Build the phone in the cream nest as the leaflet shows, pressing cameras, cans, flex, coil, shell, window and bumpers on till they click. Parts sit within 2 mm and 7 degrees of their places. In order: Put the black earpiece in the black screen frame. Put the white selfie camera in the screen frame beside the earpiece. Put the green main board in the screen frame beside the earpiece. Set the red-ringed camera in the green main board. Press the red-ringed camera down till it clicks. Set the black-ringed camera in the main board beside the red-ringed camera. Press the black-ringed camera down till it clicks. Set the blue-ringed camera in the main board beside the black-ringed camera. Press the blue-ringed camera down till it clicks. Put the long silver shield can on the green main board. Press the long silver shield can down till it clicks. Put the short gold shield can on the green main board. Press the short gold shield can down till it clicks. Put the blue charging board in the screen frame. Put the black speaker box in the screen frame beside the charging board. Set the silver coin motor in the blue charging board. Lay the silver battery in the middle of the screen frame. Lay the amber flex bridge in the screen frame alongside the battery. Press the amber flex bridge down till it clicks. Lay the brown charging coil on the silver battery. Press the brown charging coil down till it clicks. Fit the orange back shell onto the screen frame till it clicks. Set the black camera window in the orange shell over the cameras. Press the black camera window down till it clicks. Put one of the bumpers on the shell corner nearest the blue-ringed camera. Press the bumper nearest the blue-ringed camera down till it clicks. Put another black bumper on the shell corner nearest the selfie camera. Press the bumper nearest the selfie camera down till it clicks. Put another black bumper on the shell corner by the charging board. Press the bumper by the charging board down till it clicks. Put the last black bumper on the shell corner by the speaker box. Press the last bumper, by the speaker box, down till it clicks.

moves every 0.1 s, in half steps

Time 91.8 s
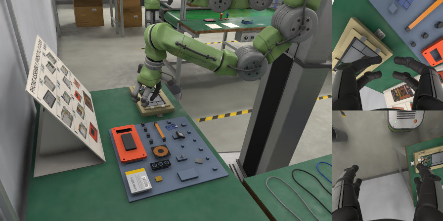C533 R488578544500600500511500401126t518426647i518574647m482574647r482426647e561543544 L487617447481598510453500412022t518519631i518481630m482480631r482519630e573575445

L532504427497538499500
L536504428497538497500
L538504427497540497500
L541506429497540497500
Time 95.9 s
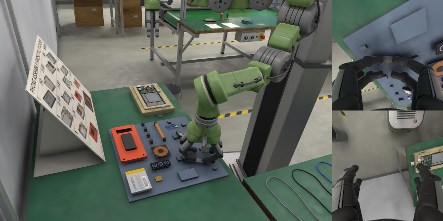C533 R488578544500600500511500401126t518426647i518574647m482574647r482426647e561543544 L532631391501599512401500511016t518516631i518484631m482485631r482515630e587571436

Lt500499498i500503498m500502498r500498498
Lt500499499r500498499
Lt500498499i500503499m500503499r500497499
Lm500502500
hold
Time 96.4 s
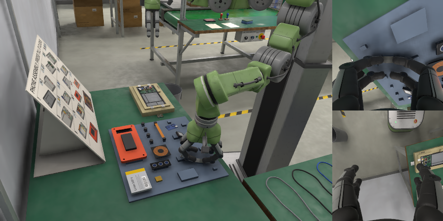C533 R488578544500600500511500401126t518426647i518574647m482574647r482426647e561543544 L532631391501599512401500511016t518517630i518484630m482487629r482512629e587571436

Lt500497499i500504499m500501500
hold
L501498502
L499488503
L496478506500498500500
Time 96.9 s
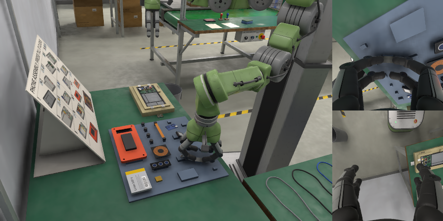C533 R488578544500600500511500401126t518426647i518574647m482574647r482426647e561543544 L532630391501599512401500511016t518516631i518484631m482488629r482512629e587571436

L481470517500496500500
L463468534500494500500
L446470551500492500500
L435472563500490500500
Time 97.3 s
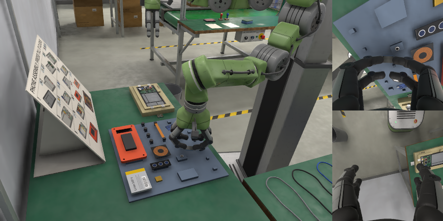C533 R488578544500600500511500401126t518426647i518574647m482574647r482426647e561543544 L524624397501599512400500507016t518516631i518484631m482488629r482512629e585570436

Re498502501 L428478574500488500500e472490504
L428482580501488502500
L432484585503488501500
L437486587503488501500
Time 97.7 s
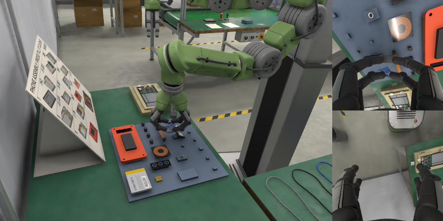C533 R488578544500600500511500401126t518426647i518574647m482574647r482426647e561543544 L507620416500599512400501498016t518516631i518484631m482488629r482512629e579569438

L443490592501488502500
L448492594501490502500
L454492599503490501500
L459492601503488501500
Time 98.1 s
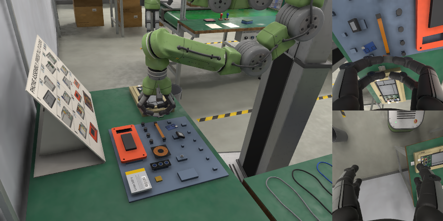C533 R488578544500600500511500401126t518426647i518574647m482574647r482426647e561543544 L498619433500599512400501491016t518516631i518484631m482488629r482512629e573569441

L467494605501488502500
L473496605501488502500
L480496607501488502500
L487498608503488501500
